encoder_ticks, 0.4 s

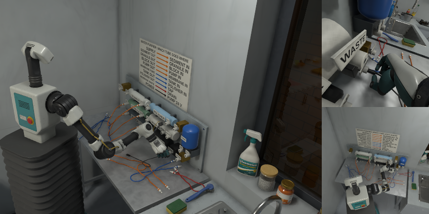R joints 12 32 78 -12 -87 121, 428 -588 871, 36 -19 -91, -47 -88 0, 6, tips 17 32 107, 18 63 108, 7 43 74, -10 41 62, -21 40 57. Torso joints 397. Base. Camera -969 -1245 1970, 80 41 -44, 47 -88 5
2189,2411,2939,1912,1061,3420,6,17,32,107,18,63,108,7,43,74,-10,41,62,-21,40,57,397,0,0,2048

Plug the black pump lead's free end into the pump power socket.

2136,2431,3023,1919,1037,3426,6,17,32,106,18,62,108,7,44,75,-10,41,65,-21,40,58,397,0,0,2048
